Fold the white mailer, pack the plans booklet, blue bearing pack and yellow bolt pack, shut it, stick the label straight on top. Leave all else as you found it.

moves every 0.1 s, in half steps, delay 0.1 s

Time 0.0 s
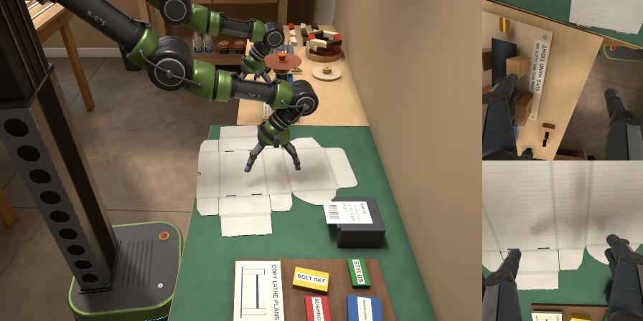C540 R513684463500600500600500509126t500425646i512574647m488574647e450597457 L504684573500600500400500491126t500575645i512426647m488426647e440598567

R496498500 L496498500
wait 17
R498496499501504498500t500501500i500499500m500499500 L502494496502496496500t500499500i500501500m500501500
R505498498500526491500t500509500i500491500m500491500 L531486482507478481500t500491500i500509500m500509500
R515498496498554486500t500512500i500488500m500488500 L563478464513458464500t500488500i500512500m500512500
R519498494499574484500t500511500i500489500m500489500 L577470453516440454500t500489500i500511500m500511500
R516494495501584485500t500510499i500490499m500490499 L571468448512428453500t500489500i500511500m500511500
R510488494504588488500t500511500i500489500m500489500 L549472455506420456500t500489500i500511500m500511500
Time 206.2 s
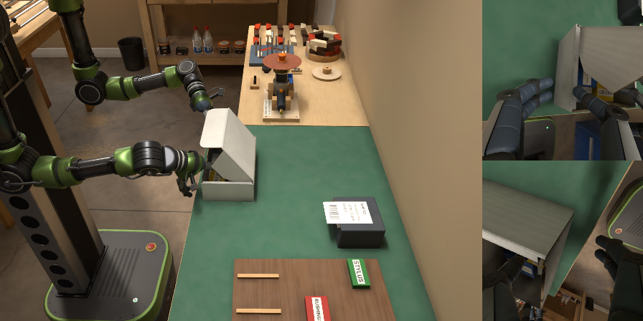C540 R461700464527590533409535479100t500441645i512558647m488558647e343658438 L473686512547577458493456411031t500524645i512477646m488477646e362659548

R475500501
R481506502
R488510501
R493514501 Lt500497500
hold
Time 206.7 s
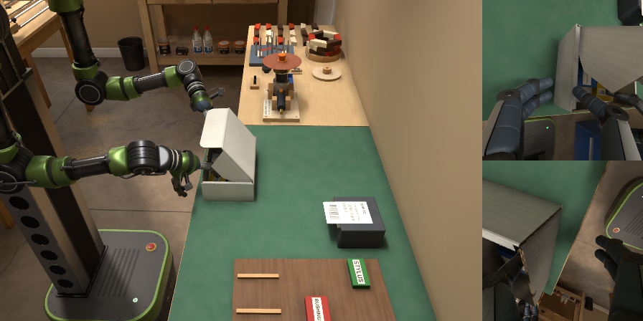C540 R457700464527590533409535479100t500440645i512558647m488558647e340658438 L473686512547577458493456411030t500524645i512477646m488477646e362659548

R498508499
R503506499
R509506500
R512506499t500503501 Lt500498500
R514506498t500503501
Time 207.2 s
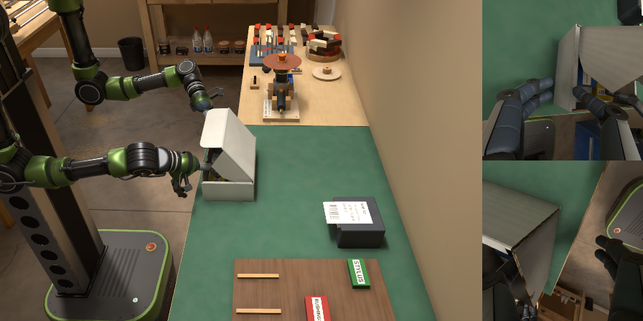C540 R457700464528590533409536479101t500440645i512558647m488558647e340658438 L473686512547577458493456411030t500524646i512477646m488477646e362659548

R516506499
R516506499
R516506499
R514506498t500502501
R512508499
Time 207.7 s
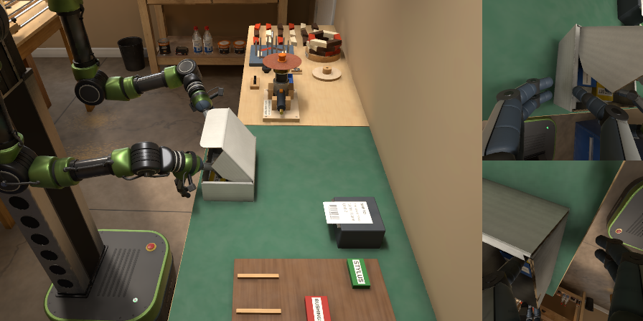C540 R460700464528590533409536479100t500441645i512558647m488558647e343658438 L473686512547577458493456411030t500524646i512477646m488477646e362659548

Rt500502501
hold
hold
R497498496
R491490496
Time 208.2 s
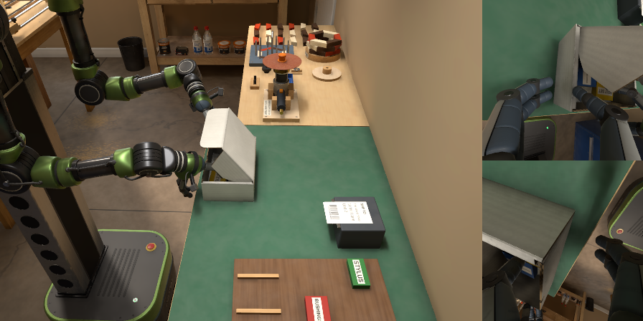C540 R461700464528590533409536479100t500441646i512558647m488558647e343658438 L473686512547577458493456411030t500524646i512477646m488477646e362659548

R483488494
R476492495
R475500496t500501500
R479508498t500499500
R487514498t500499499
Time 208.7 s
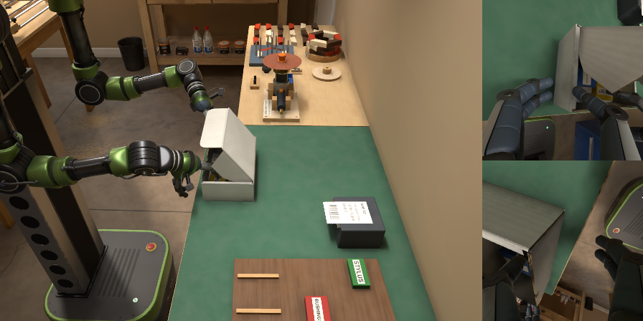C540 R457699463527591533409535479098t500442646i512558647m488558647e340658438 L473686512547577458493456411030t500524646i512477646m488477646e362659548

R491520500t500499499
hold
hold
R503510499
R509510500t500505502
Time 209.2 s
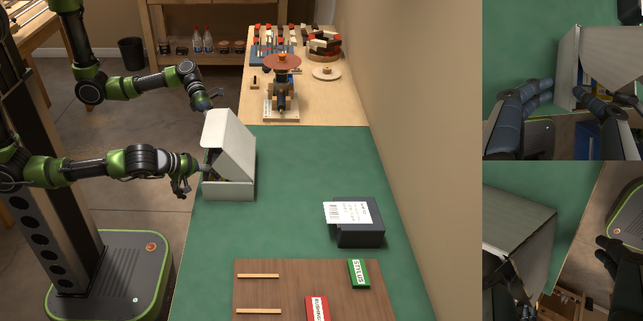C540 R456701463528590533409536479103t500437644i512558647m488558647e339657438 L472686512547577458493456411030t500524646i512477646m488477646e362659548

R514508498t500506502
R514508498
R517510497t500505502
R517512497t500504501
R517512497
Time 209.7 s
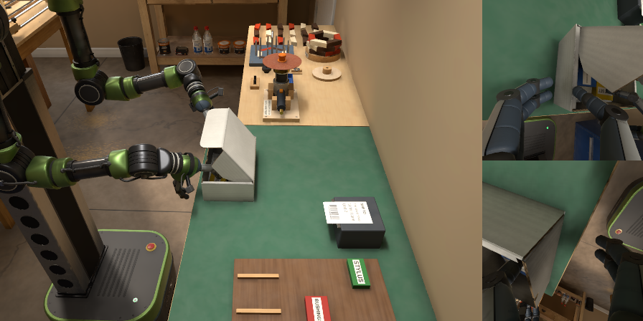C540 R459701463529590534410537479100t500441646i512558647m488558647e341658438 L472686512547577458493456411030t500524646i512477646m488477646e362659548

R514512498
R512512499
hold
hold
R503512499
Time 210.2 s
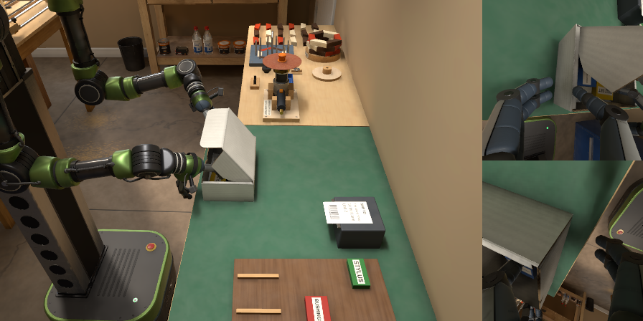C540 R461700463529590534410537479099t500442645i512558647m488558647e343658438 L472686512547577458493456411030t500524646i512477646m488477646e362659548

Lt500498499
hold
R498506499
R494494499t500502501
R489480499
R485466499 Lt500498500
R479452498t500509500i500493500m500492500 L499500502
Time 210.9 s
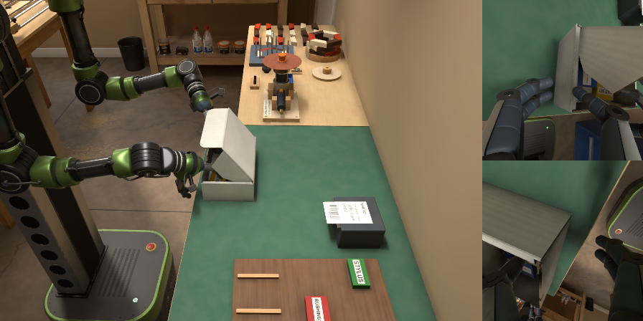C540 R460698463527590533409535479098t500443646i512558647m488558647e342658438 L473686512547577458493456411030t500524645i512477646m488477646e362659548

R473444496500498500500t500510500i500489500m500488500 L497494505
R465440485497494496500t500510499m500488500 L498484508501498503500
R461440467495488493500t500510500i500489500m500488500 L499472511499496502500t500498500
R459444448493480487500t500511500i500489500m500488500 L502466510496490509500t500507500i500492500m500493500
R467450432493474483500t500512500i500489500m500488500 L506466510491480518500t500509500
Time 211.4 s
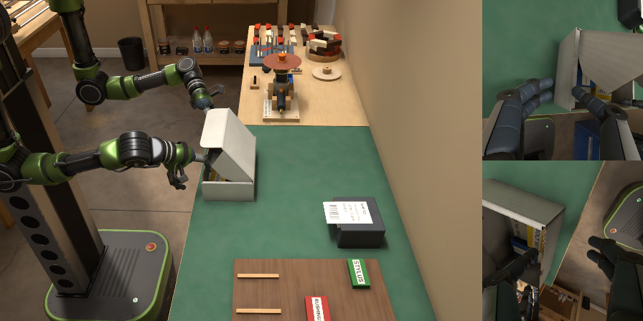C540 R453686457529590533412538471064t500459646i512542647m488540647e337657439 L473682513546579459497455411035t500526645i512474646m488474646e362659548

R482458420493468479500t500511500i500488500m500489500 L510470507487468527500
R500466411492462476500t500504499i500497499m500497499 L514472507483460534500
R521470414490462475500t500514497i500489498m500489498 L518474504480456539500i500499500
R538470425491466478500t500502500i500499500m500499500 L520476505479454541500
R555470445495474484500t500511498i500491499m500492499 L521476504479454541500
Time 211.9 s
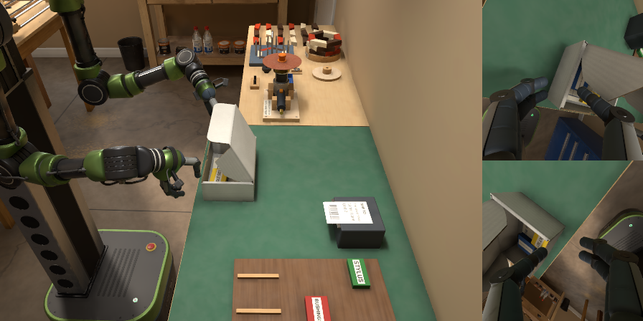C540 R454680442534587535427548451040t500472644i512531646m488529646e343658444 L476677515538583460529448419045t500531645i512469646m488470646e365659549

R568468467t500496501i500500501m500501501 L523476503481456538500
R578466483 L527474500485464530500t500501501
R583464495m500503501 L534472499488472523500
R585466500 L539470497493482514500
R584468502 L541470494t500501500
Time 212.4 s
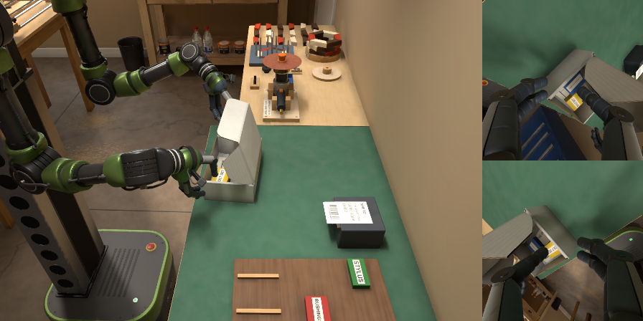C540 R471673438534587536432550446044t500469645i512530647m488530647e361659437 L482672515530586459558450436045t500532646i512469646m488470646e372659549

R574472508 L539474488
R558478518 L531478482
R541486529 L520486474
R524492541 L510492467t500499500
R514496547 L501498462
